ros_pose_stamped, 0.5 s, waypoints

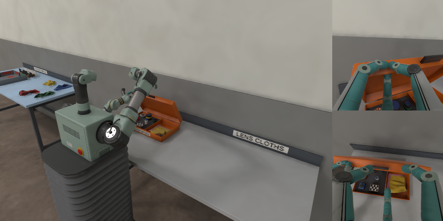R 657 92 378, 71 9 -69, -23 -91 -36, 73, tips 0 -45 146, 39 22 146, -38 22 146. L 711 275 283, 93 -30 21, -37 -79 49, 5, tips 0 10 145, 8 -1 144, -11 -7 146. Base. Camera -557 -964 966, 72 54 -43, 60 -80 1
right_pose: {position: {x: 0.6567, y: 0.0917, z: 0.3783}, orientation: {x: -0.903, y: 0.177, z: -0.371, w: 0.125}}
right_gripper: {position: 0.0732}
right_thumb: {thumb_x: 0.0000, thumb_y: -0.0449, thumb_z: 0.1462}
right_index: {index_x: 0.0385, index_y: 0.0222, index_z: 0.1465}
right_middle: {middle_x: -0.0385, middle_y: 0.0221, middle_z: 0.1461}
left_pose: {position: {x: 0.7115, y: 0.2750, z: 0.2827}, orientation: {x: 0.625, y: 0.066, z: 0.710, w: 0.318}}
left_gripper: {position: 0.0053}
left_thumb: {thumb_x: 0.0000, thumb_y: 0.0104, thumb_z: 0.1448}
left_index: {index_x: 0.0083, index_y: -0.0012, index_z: 0.1437}
left_middle: {middle_x: -0.0112, middle_y: -0.0070, middle_z: 0.1461}
base: {forward: 0.0000, left: 0.0000, turn_left: 0.000}

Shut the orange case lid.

right_pose: {position: {x: 0.6870, y: 0.1169, z: 0.3562}, orientation: {x: -0.902, y: 0.186, z: -0.371, w: 0.121}}
right_gripper: {position: 0.0735}
right_thumb: {thumb_x: 0.0000, thumb_y: -0.0452, thumb_z: 0.1462}
right_index: {index_x: 0.0385, index_y: 0.0223, index_z: 0.1464}
right_middle: {middle_x: -0.0387, middle_y: 0.0224, middle_z: 0.1461}
left_pose: {position: {x: 0.7115, y: 0.2756, z: 0.2829}, orientation: {x: 0.625, y: 0.067, z: 0.710, w: 0.318}}
left_gripper: {position: 0.0000}
left_thumb: {thumb_x: 0.0000, thumb_y: 0.0084, thumb_z: 0.1438}
left_index: {index_x: 0.0037, index_y: -0.0021, index_z: 0.1425}
left_middle: {middle_x: -0.0039, middle_y: -0.0022, middle_z: 0.1418}
base: {forward: 0.0000, left: 0.0001, turn_left: 0.000}
